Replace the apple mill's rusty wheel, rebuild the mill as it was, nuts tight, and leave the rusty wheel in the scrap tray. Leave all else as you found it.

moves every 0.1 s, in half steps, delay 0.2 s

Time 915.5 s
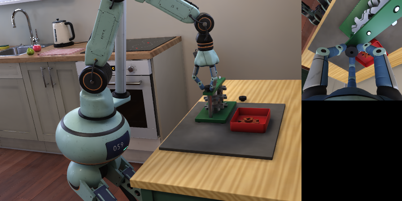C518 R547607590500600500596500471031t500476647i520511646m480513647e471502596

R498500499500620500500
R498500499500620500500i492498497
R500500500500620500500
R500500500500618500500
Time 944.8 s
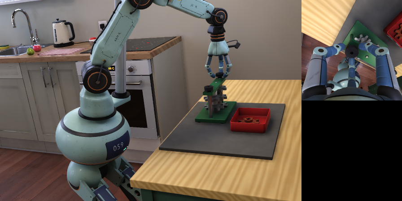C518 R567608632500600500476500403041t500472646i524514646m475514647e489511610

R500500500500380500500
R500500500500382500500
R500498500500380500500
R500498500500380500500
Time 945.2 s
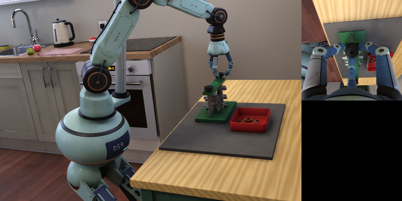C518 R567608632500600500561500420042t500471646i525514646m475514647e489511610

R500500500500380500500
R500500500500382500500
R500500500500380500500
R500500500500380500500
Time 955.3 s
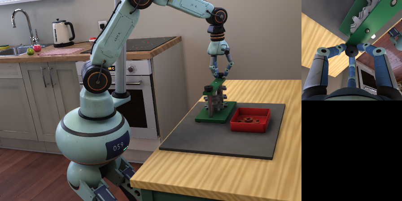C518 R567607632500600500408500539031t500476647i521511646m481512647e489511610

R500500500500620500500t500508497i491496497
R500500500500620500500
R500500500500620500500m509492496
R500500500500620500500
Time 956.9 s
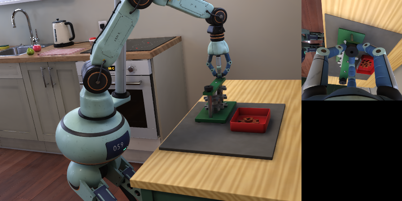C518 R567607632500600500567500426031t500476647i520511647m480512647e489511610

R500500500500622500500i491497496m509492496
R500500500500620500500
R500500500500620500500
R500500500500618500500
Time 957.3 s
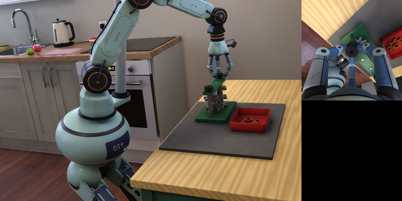C518 R567608632500600500483500402030t500476647i520511646m480511647e489511610

R500500500500612500500
R500500500500570500500
R500500500500524500500
R500500500500504500500t500506497i493497497m508493496
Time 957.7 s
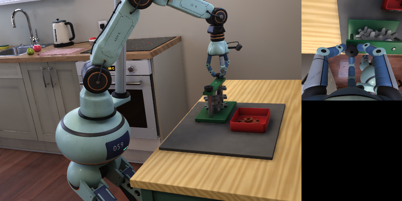C518 R567608632500600500416500446031t500476647i520512646m480511647e489511610

Rt500505498i495498498m506494497
Rt500504499i496498499m505495498
R500500500500502500500t500502500i499499500m502499500
Rt500499500i501501500m499501500
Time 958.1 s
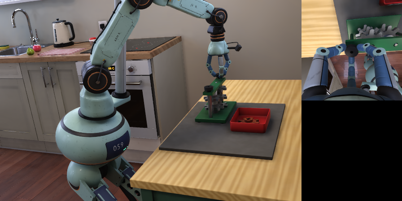C518 R567608632500600500414500450031t500476647i520512646m480511647e489511610

Rt500497500i502502500m497502500
R500500500500492500500t500495500i504503500m496502500
R500500500500452500500t500495500i505503500m495503500
R500500500500406500500t500498500i503501500m497502500
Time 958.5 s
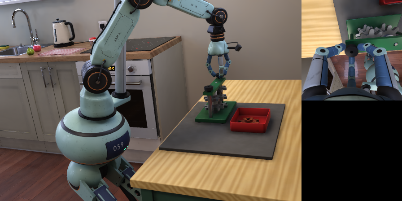C518 R567608632500600500414500450036t500474647i522513647m478513647e489511610

R500500500501384498500m499501499
R500500500501380498500
R500500500500380500500
R500500500500380500500
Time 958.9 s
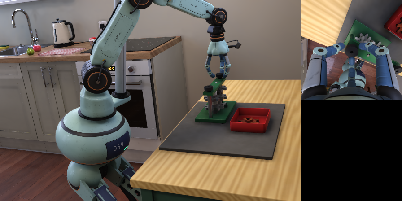C518 R567608632500600500465500406043t500470647i525515647m475515647e489511610

R500500500500380500500
R500500500500378500500
R500500500500382500500
R500500500500382500500
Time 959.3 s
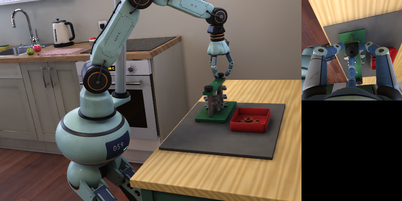C518 R567607632500600500552500415043t500471647i525515647m475515647e489511610

R500500500500382500500
R500500500500378500500
R500500500500380500500
R500500500500382500500
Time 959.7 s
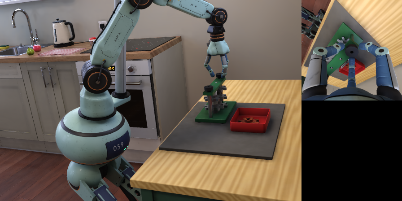C518 R566607632500600500599500487043t500471647i525515647m475515647e489511610

R500500500500380500500
R500500500500380500500
R500500500500382500500
R500500500500380500500
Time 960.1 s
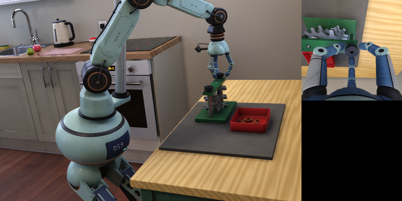C518 R566607632500600500572500569043t500471647i525515647m475515647e489511610

R500500500500380500500
R500500500500380500500
R500500500500380500500
R500500500500380500500
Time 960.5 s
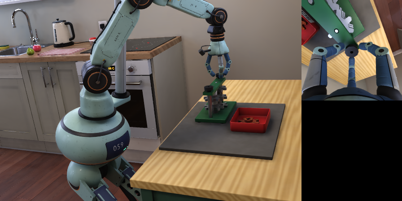C518 R566607632500600500491500600043t500471647i525515647m475515647e489511610

R500500500501382498500
R500500500501380498500
R500500500500380500500
R500500500500390500500
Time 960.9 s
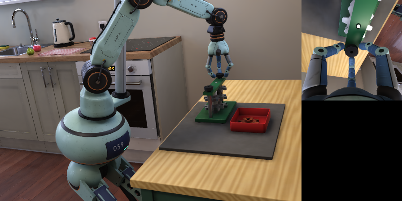C518 R567608632500600500416500555043t500471647i525515647m475515647e489511610

R500500500500430500500
hold
hold
hold
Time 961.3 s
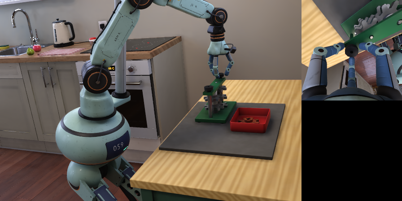C518 R566607632500600500400500493043t500471647i525515647m475515647e489511610

R500500500500498500500t500506500i495497500m504497500
hold
Rt500506500i495497500m504498500
Rt500502499i495497500m505498500
Ri499500500m505498500
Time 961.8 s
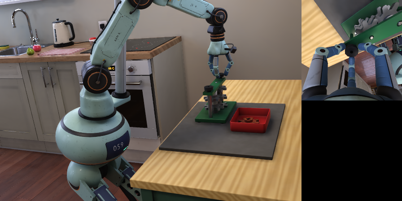C518 R566607632500600500400500492036t500475647i522513647m477513647e489511610

R500500500500508500500t500503499i498499499m501499500
R500500500500548500500t500507498i494496497m504497498
R500502500500594500500i492495497m505497497
R500500500500616500500t500507498m506496497
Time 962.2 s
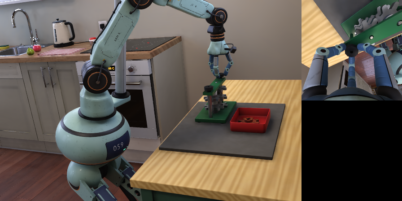C518 R566607632500600500400500494033t500475647i521512647m480512647e489511610

R500500500500620500500i492495497m506496497
R500500500500620500500t500508497i491495496m507495497
R500500500500618500500
R500500500500622500500i491494496
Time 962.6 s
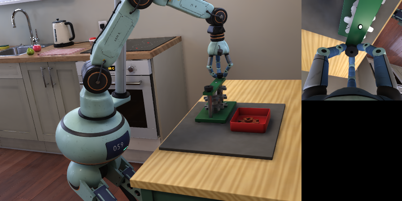C518 R567608632500600500426500567031t500477647i520512647m480512646e489511610

R500500500500622500500
R500500500500620500500
R500500500502620501500
R500500500502620501500
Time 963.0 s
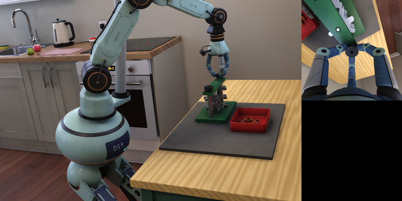C518 R567608632500600500506500600031t500477647i520512647m480512646e489511610

R500500500500618500500
R500500500500618500500
R500500500502620501500
R500500500502622501500
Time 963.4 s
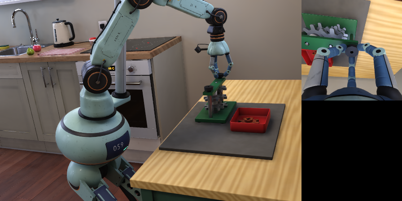C518 R567608632500600500582500558031t500477647i520512647m480512646e489511610

R500500500500618500500
R500500500500618500500
R500500500500620500500
R500500500500622500500
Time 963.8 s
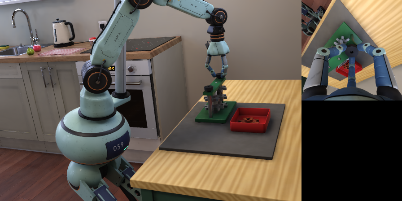C518 R567608632500600500596500473031t500477647i520512647m480512646e489511610

R500500500500620500500
R500500500500620500500
R500500500500622500500
R500500500500620500500
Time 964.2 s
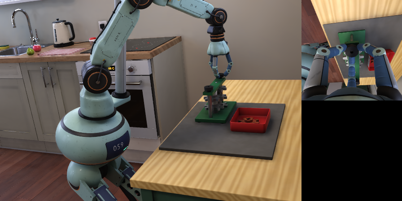C518 R567608632500600500539500408031t500477647i520512647m480512646e489511610

R500500500500620500500
R500500500500618500500
R500500500500610500500
R500500500500570500500
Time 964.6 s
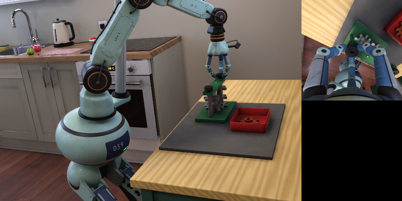C518 R567608632500600500451500413031t500477647i520512647m480512646e489511610

hold
Rt500507498i493494497m506495497
R500500500500500500500t500506498i494495497m505496497
Rt500504498i495496498m504497498
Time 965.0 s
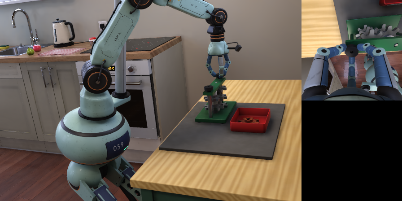C518 R567608632500600500414500450031t500477647i520512647m480512646e489511610

Rt500502499i498499499m501499499
R500500500500502500500t500499500i501501500m499501500
Rt500497500i503502500m497502500
R500500500500494500500t500495500i504502500m496502500
R500500500500452500500t500494499i504502499m496502500
R500500500500406500500t500497500i503501500
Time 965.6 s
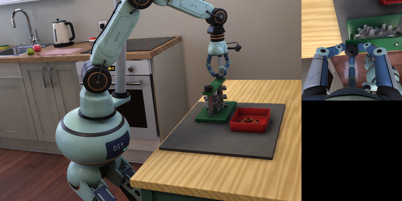C518 R567608632500600500413500450036t500474647i522513647m478513646e489511610

R500500500500384500500t500499500
R500500500500382500500
R500500500500380500500
R500500500500382500500
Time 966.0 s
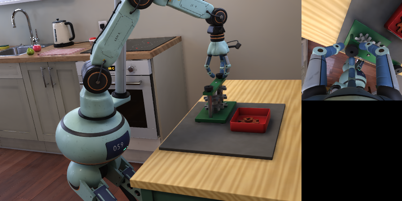C518 R567608632500600500464500407043t500470647i526515647m475515646e489511610

R500500500500382500500
R500500500500382500500
R500500500500382500500
R500500500500382500500
